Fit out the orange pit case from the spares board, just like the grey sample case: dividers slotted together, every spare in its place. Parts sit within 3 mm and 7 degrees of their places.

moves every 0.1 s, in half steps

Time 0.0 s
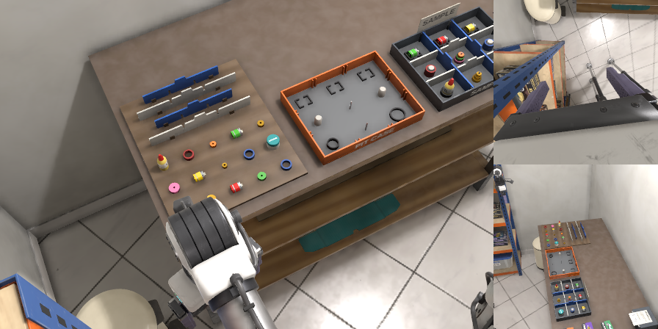C560 R476688303500600499575500566110e525648230

hold
Re493512499
Re483532498
Re476544500
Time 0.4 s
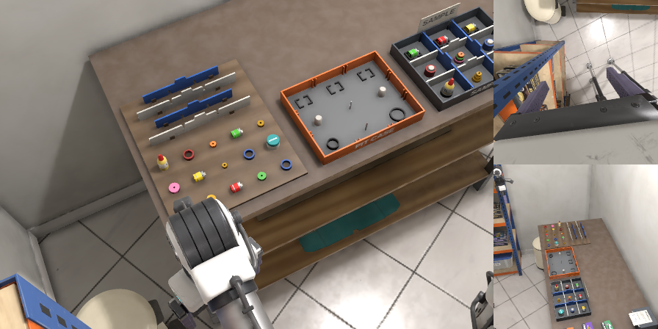C560 R476688303500600499575501566110e524651230

Re480538501
hold
hold
hold
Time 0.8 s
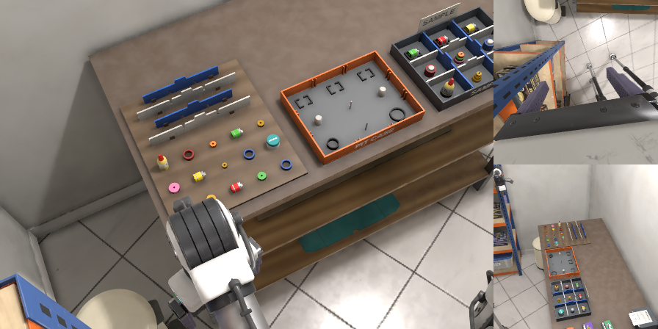C560 R476688303500600499575500566110e521656230

B503499500
B513497500
B527494500
B540490500
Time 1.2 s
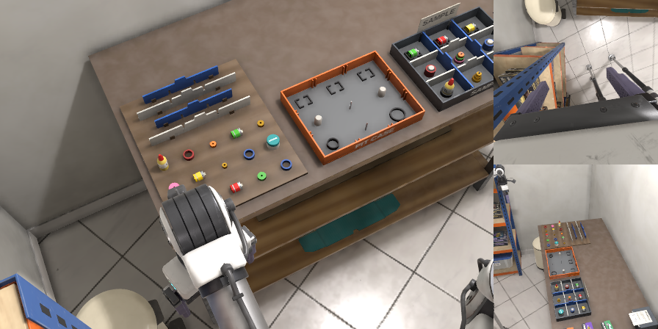C560 R473687309500600500575500566110e519656234

B550488500
B557486500
B561485500
B561485500
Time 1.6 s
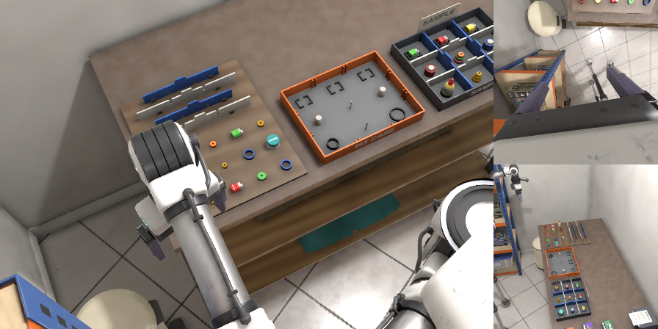C560 R462688332500600499575500566110e508656256

B556487500
B548489500
B537491500
B525494500
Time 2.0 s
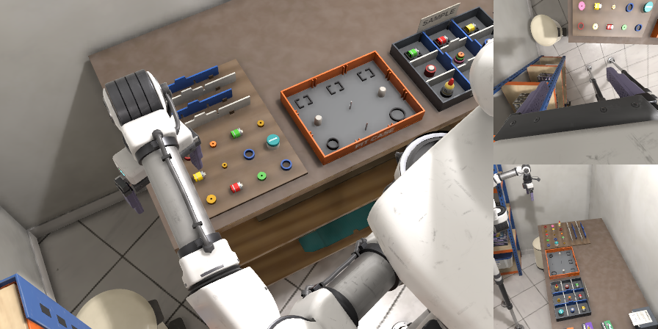C560 R453688348500600499575500566110e498656275

B511497500
hold
hold
hold
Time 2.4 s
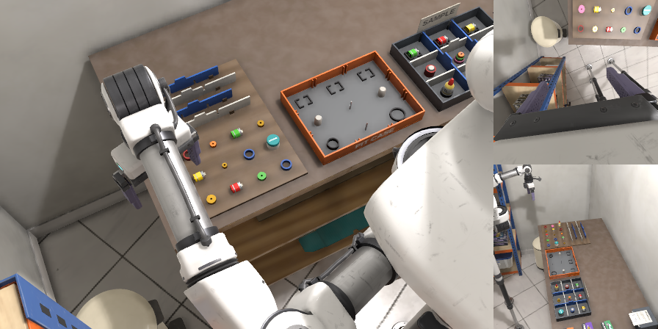C560 R452687350500600499575500566110e497656278

hold
hold
hold
R501500514500502500460
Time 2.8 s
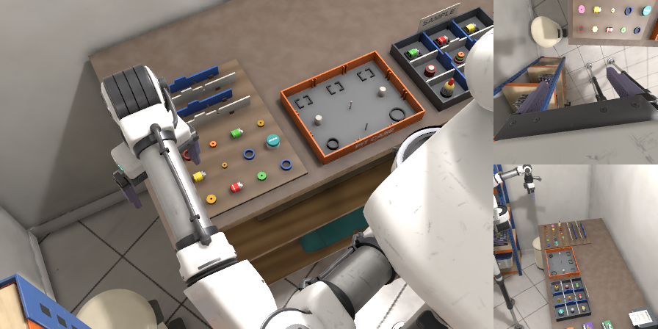C560 R452688350500600499575500566110e497656278

R501500531500506500460
R501500555500518500460
R501500572500530500500
R500500582500536500460e455494557
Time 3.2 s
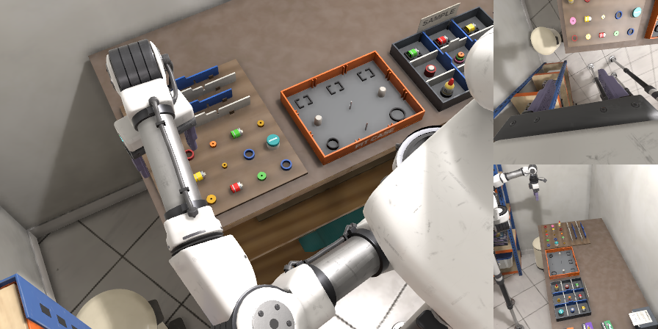C560 R452688363500600499585500553074e490656285

R502500583500538500460
R503500585501538501460
R502500586501538501460
R500500585500538500461e463498569
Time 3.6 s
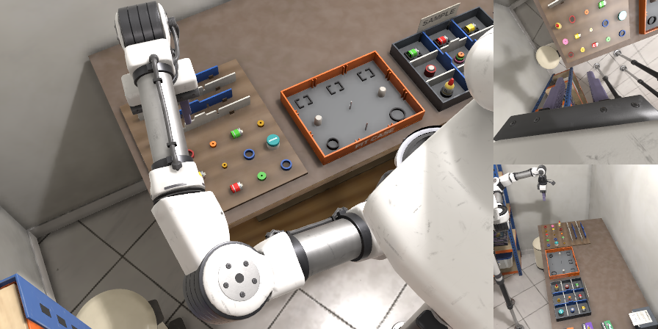C560 R452688381500600499596500527036e481655298

R502500583500540500500e467496571
R503500585501540501500e470500570
R503500585501538501500e472502575
R500500585500538500500e476502576
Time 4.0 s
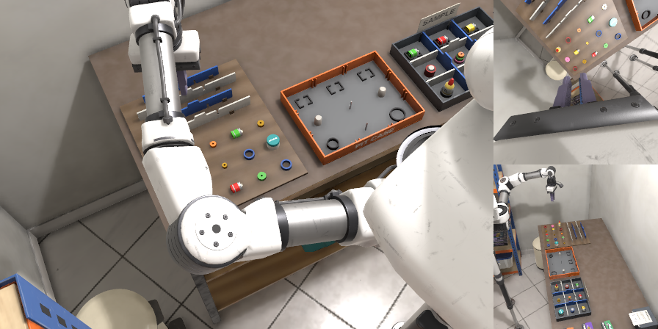C560 R452688399500600499600500499018e474655314

R500500585500538500500
R503502585501538501500
R502506583501538501500
R501522575501538501500
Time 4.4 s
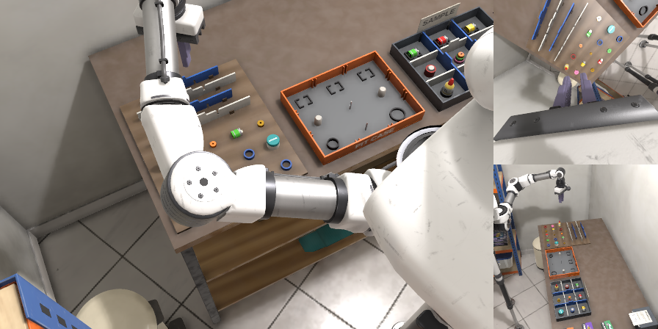C560 R452688417500600500596500471018e470656331

R501542566501538501500e491520554
R501562552500538500500e490530540
R502572540500538500500e490538529
R501580528501538501500e489544515
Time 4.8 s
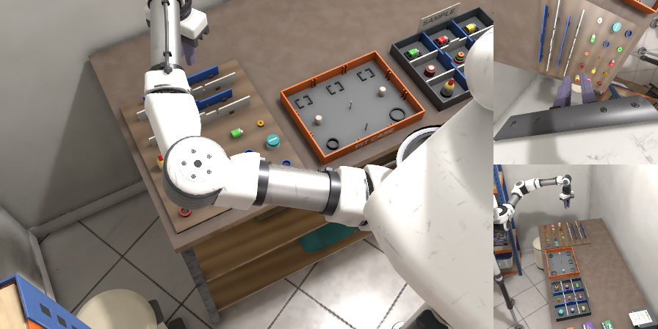C560 R453702427500600499584500445018e468662341

R501582523503538500500e490546507
R501582517501538499500e492546506
R499582513500538500500e493546505
R499582510501538501500e493548505
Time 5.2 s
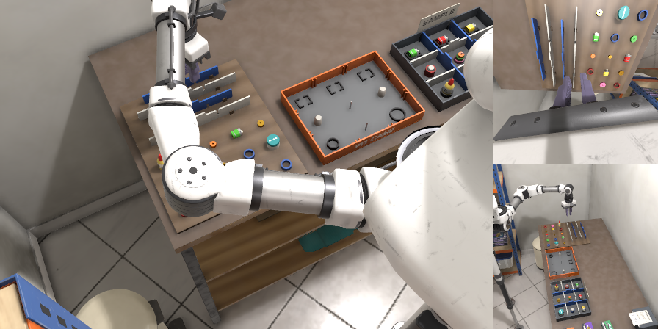C560 R453717431500600500568500426018e466672343

R502582507501538501500e494544503
R502580504500534500500e497540497
R502578504500528500500e499538499
R500578503500518500500
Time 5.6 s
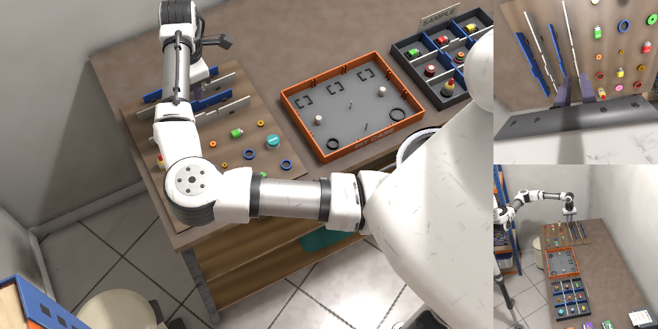C560 R453737432500600500546500411018e465681343

R500572503
R499556501
R500540500
R500520500
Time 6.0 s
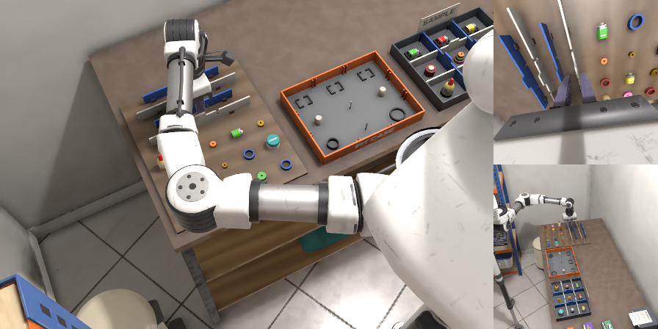C560 R453748432500600500545500410018e465688343

hold
hold
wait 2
R500506497
R500516497
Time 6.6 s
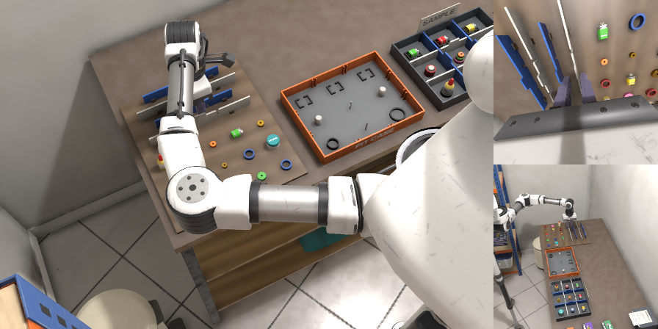C560 R453749432500600500545500411018e465689343

R500528497
R499534499499498501500
R497538497
R499536499
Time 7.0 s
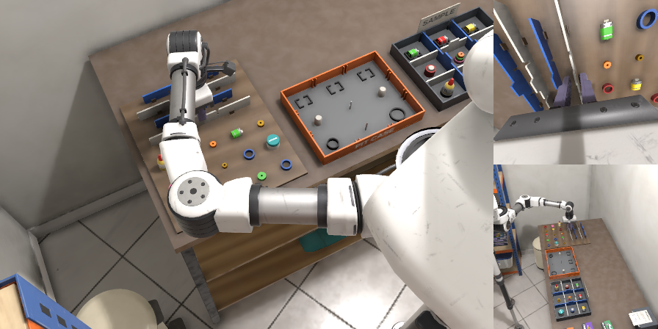C560 R452755431500600499545500411018e465693343

R499530499
R499520499
R500512500
hold
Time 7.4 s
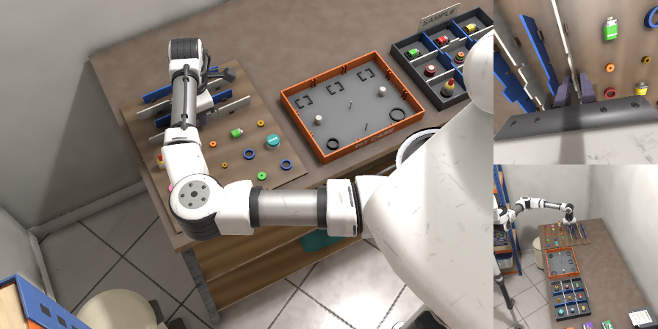C560 R452760431500600499546499411018e466695343

hold
R500498500500500500482
hold
hold
hold
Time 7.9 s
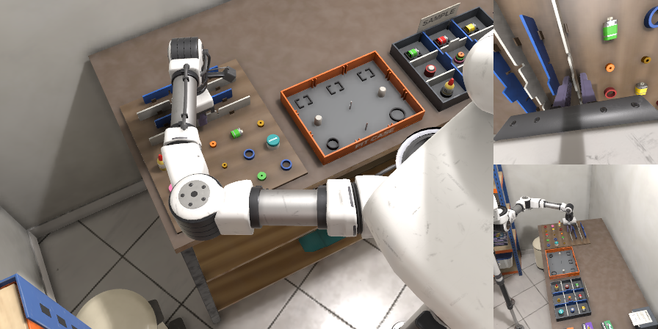C560 R452760431500600499546499411018e466695343

hold
hold
hold
hold
R500488500e499488501
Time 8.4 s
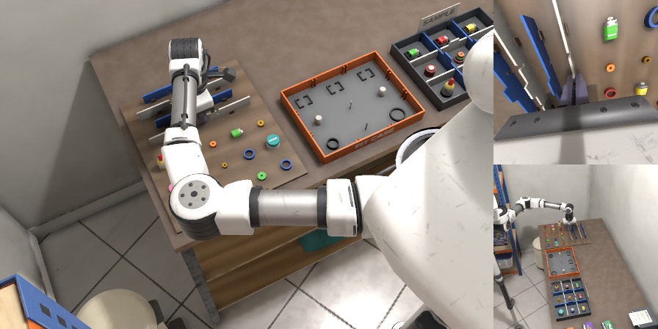C560 R452760431499600499545500411003e466695343

R500472500e499482499
R500452500e498472496
R503438500e498470496
R518436501e498466496
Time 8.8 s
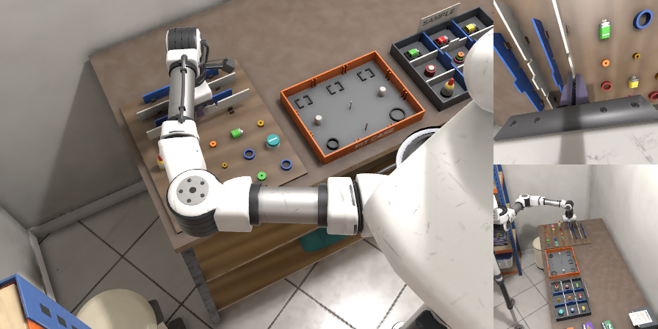C560 R452751431499600499546500411003e465690343

R540442501
R568460500
R589476501
R602490499e499496504
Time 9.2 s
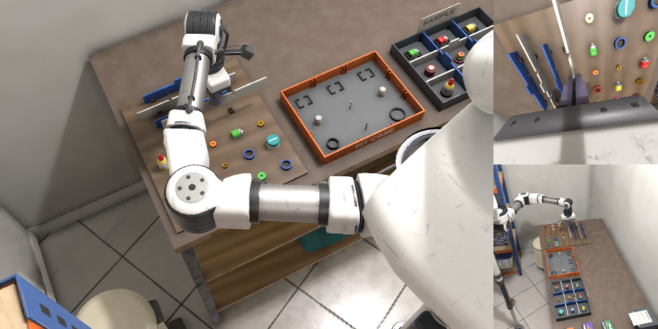C560 R465742432499600499546500411003e465686342

R609496500e500496511
R612500500e502498521
R613502501e501502525
R612500500500500497500e501502534
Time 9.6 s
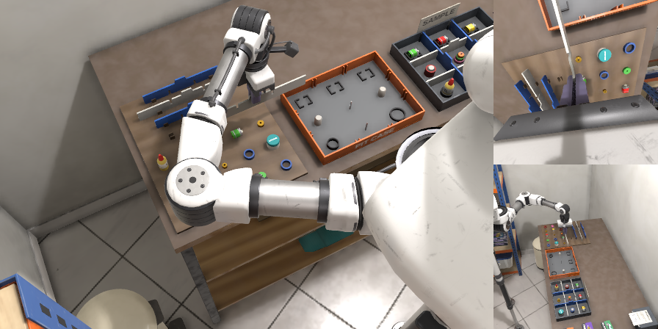C560 R486741432499600499546500411003e465685346

R612500500e504500539
R612500500e506502549
R612500500499502499500e508502559
R612500500e512500563
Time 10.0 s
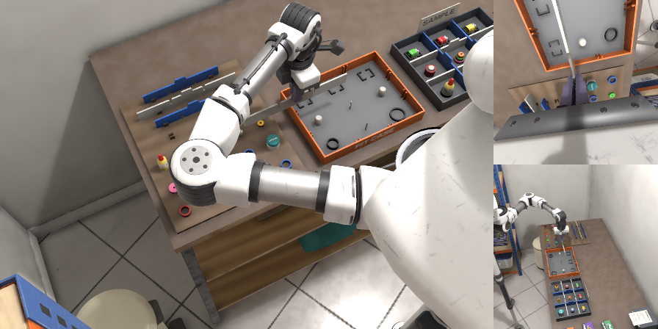C560 R512741432499600499545500411003e467685356

R612500500499500499500e515498569
R609500500e520500573
R606504500e524502577
R596516499e527506574
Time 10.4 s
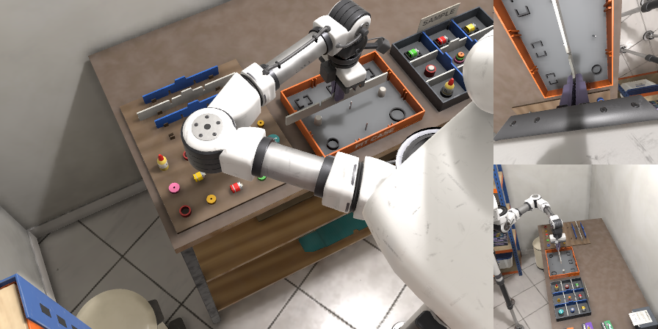C560 R533741433499600499545499411003e471685371

R581528501499500499500
R552532499
R524528500
R507518501
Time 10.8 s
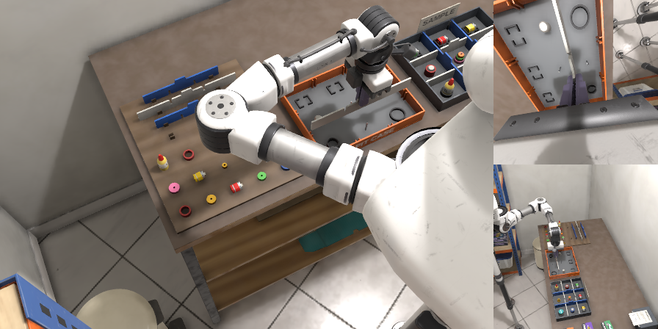C560 R547748433500600498545498411003e475688381

hold
R500500500
hold
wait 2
R499506501
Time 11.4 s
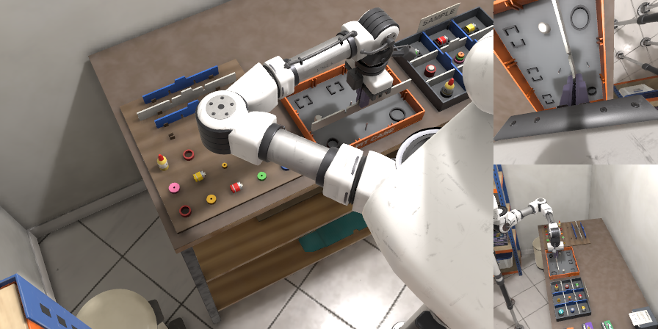C560 R548748433500600498545499411003e475689381

R497512506501500501500
R497516506
R499518504503500500500
R500518503
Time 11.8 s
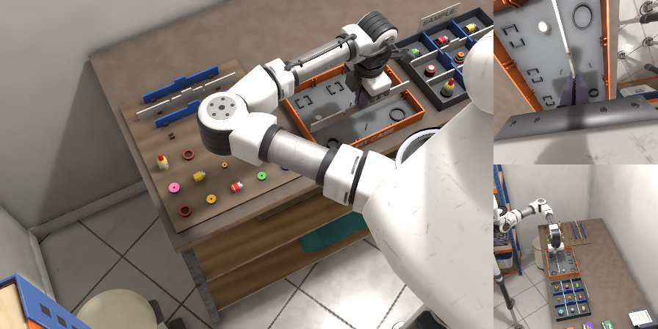C560 R547752434500600499545500411003e475691381

R499520501
R500528500
R500534500e503508503
R500530500e503506503
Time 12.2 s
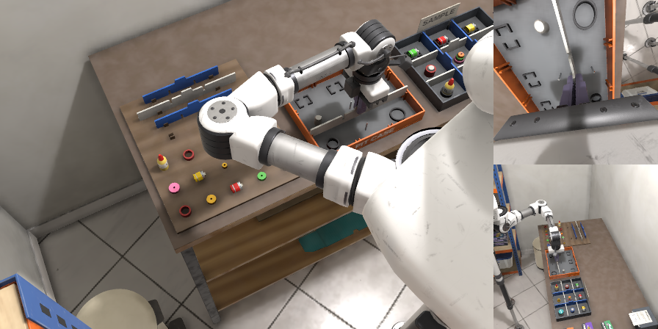C560 R547757434500600500545500411003e475693381

R500522500e501506501
R500512500e503510500
Re500502500
hold
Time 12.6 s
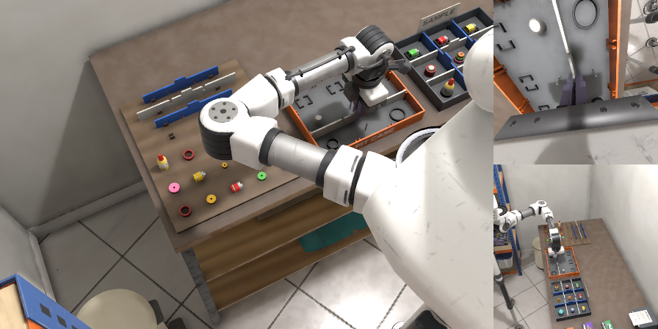C560 R547760434500600500545500411003e476694381

hold
R500498500500500500500
hold
R500500500500500500512
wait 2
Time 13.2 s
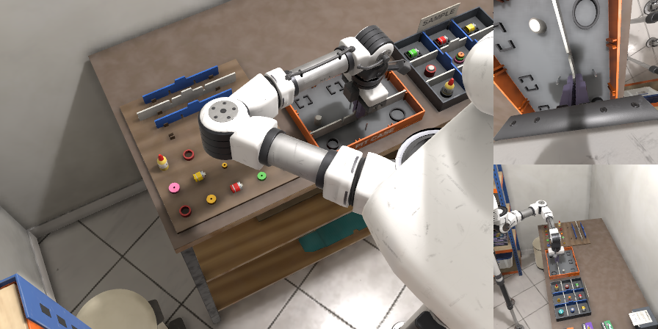C560 R547760434500600500545500411003e475694381

hold
hold
hold
R500494500
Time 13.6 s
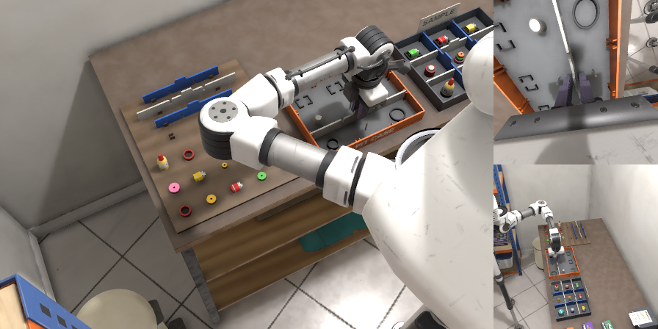C560 R547760434500600500545500411015e475694381

R500482500
R492466500
R477454504
R454456509500500500503
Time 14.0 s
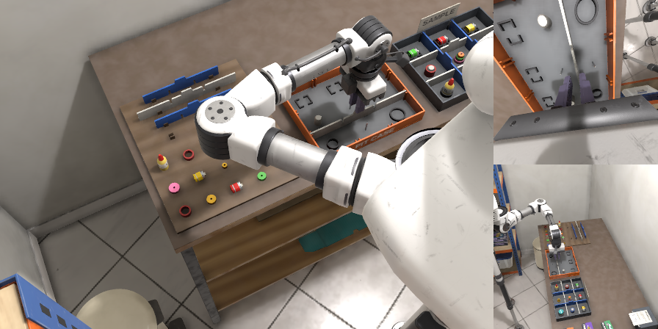C560 R545754434500600500545500411015e474691380

R425472513
R407488515
R399496518e478490441
R396500518
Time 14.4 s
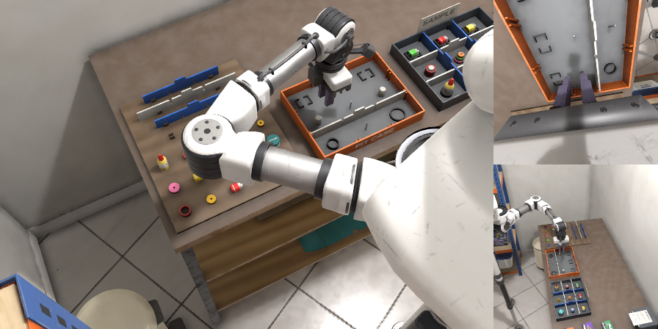C560 R524750438500600500545500411018e470688368

R396500518
R394502517
R393500518
R393500518e493496472
